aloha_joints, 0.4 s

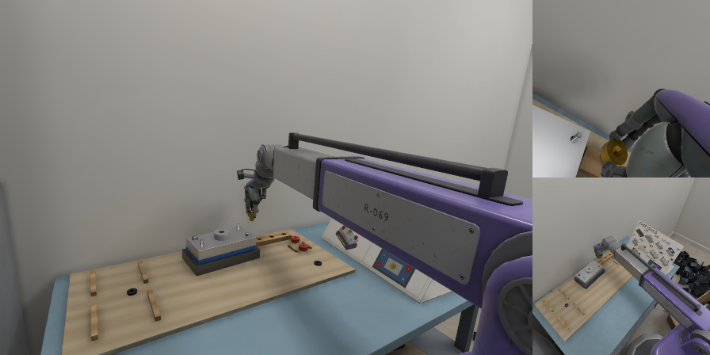R joints -6 90 194 0 -53 0, 831 94 145, 0 0 -100, 99 10 0, 22, tips 16 26 122, 24 64 123, 6 64 123, -8 29 64, -17 31 56. Torso joints 709. Base. Camera -63 308 473, 94 -27 -23, -27 -96 4
[-0.100, 1.566, 0.194, -0.001, -0.918, -0.002, 0.24, 0.016, 0.026, 0.122, 0.024, 0.064, 0.123, 0.006, 0.064, 0.123, -0.008, 0.029, 0.064, -0.017, 0.031, 0.056, 0.709, 0.000, 0.000, 0.000]

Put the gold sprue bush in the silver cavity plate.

[-0.236, 1.566, 0.172, -0.116, -0.927, 0.182, 0.08, 0.018, 0.043, 0.117, 0.023, 0.054, 0.121, 0.006, 0.057, 0.120, -0.008, 0.029, 0.063, -0.017, 0.031, 0.057, 0.709, 0.000, 0.000, 0.000]
